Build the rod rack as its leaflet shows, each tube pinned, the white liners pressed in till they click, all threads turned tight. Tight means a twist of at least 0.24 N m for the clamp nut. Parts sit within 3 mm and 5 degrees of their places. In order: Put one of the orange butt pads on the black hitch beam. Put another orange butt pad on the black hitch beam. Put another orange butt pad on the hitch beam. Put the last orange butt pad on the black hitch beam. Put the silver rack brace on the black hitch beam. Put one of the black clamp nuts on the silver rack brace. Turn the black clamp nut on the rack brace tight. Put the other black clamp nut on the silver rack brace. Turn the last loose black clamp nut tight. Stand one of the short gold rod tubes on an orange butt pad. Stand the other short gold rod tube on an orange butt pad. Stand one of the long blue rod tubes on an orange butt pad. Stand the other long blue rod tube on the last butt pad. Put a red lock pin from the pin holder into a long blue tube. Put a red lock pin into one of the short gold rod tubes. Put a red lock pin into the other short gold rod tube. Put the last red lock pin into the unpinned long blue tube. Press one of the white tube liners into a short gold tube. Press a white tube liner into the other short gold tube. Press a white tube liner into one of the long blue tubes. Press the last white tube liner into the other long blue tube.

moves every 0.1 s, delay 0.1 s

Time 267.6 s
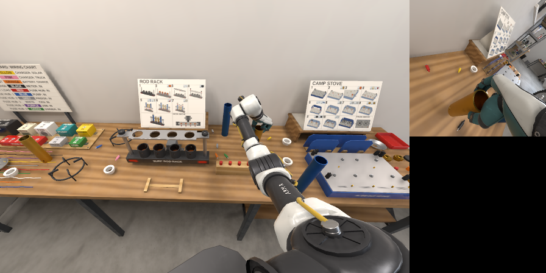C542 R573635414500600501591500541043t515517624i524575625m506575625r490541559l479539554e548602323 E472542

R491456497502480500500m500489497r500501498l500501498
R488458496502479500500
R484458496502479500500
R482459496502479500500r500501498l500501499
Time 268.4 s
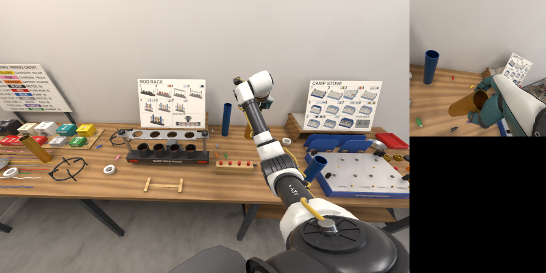C542 R561605412499600505557496582043t515517624i524575625m506575625r490542556l478541551e557601322 E472542

R470468494502479501500
R468470494502479501500
R467473494502479500500
R466474494502479500500
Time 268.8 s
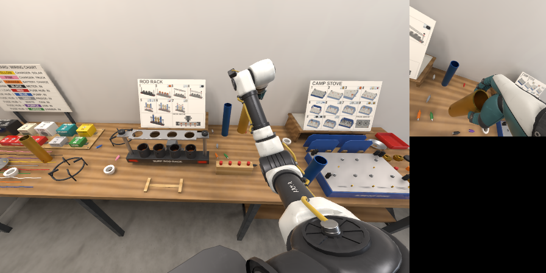C542 R550594411497600507531495595043t515517624i524575625m506575625r490542556l478541551e556599324 E472542

R465476494502479500500
R463477494502479500500
R462479493501479501500
R462481493501479501500
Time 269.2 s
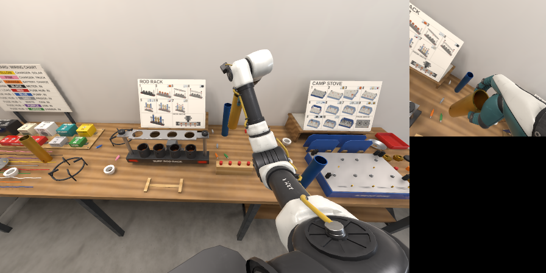C542 R536586409495600508504492600043t515517624i524575625m506575625r490542556l478541551e551597326 E472542

R462482493502479500500
R461484493502479500500
R460485493502480500500
R459487493502480501500
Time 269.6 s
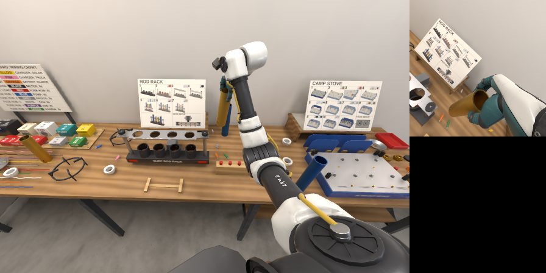C542 R521580407493599508476491597043t515517624i524575625m506575625r490542556l478541551e543594329 E472542

R459488494502479501500
R460488493502479501500
R460490493502479500500
R459491493502479500500
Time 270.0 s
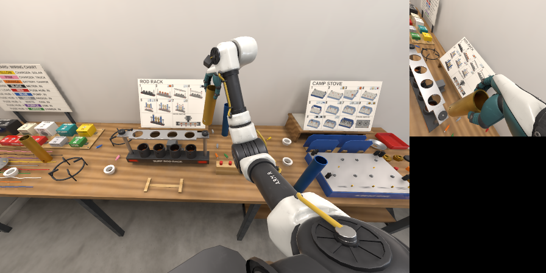C542 R506576405490599508450488586043t515517624i524575625m506575625r490542556l478541551e534591330 E472542

R459493493502479500500
R459494493502480501500
R459496493502480501500
R458497493502479501500
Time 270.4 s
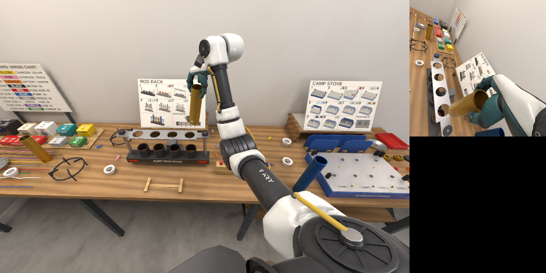C542 R490575403488599507429486569043t515517624i524575625m506575625r490542556l478541551e525588331 E472542

R459499493502479500500
R459502493502479500500
R462507493502480500500
R464513494502479501500
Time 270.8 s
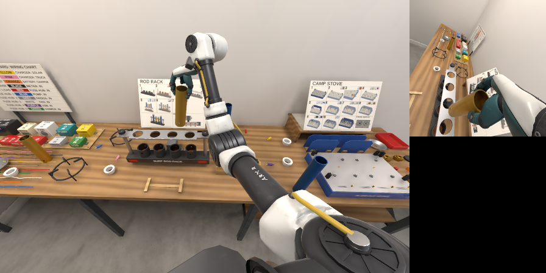C542 R474576401486599505412485546043t515517624i524575625m506575625r490542556l478541551e516583331 E472542

R473513495502483501500
R486506496
R496499497
R500497498500500500500
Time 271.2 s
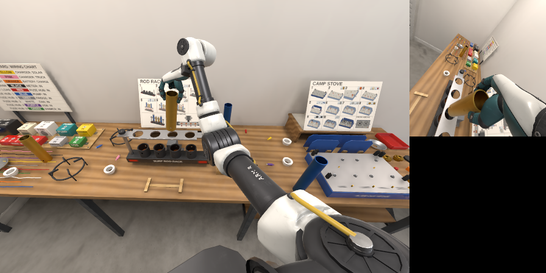C542 R466581400485599504405484528043t515517624i524575625m506575625r490542556l478541551e512581330 E472542

hold
hold
R497509499501503500500
R494520499501505499500
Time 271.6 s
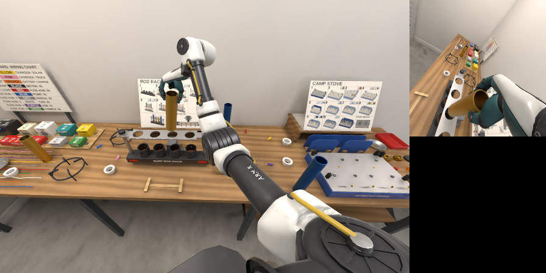C542 R466580400485599504405484528043t515517624i524575625m506575625r490542556l478541551e512581330 E472542

R493527498501505499500
R495522498501504499500
R499515497
R502507497
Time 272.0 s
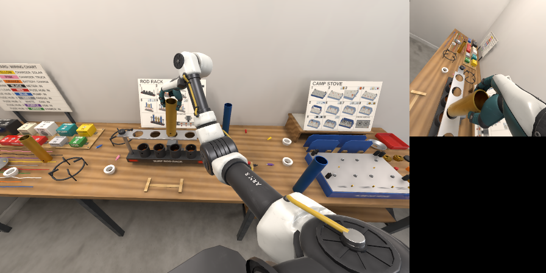C542 R464590400486599506407485534043t515517624i524575625m506575625r490542556l478541551e511588327 E472542

R499502500499500497500
R492502502498500493500
R483504504496500489500
R479505504496500489500
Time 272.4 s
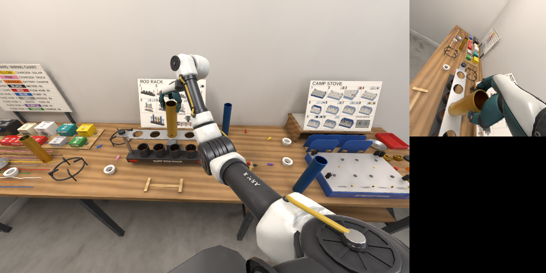C542 R462593401492600504407491535043t515517624i524575625m506575625r490542556l478541551e509587327 E472542

R485503503498500492500
R494500500
hold
hold
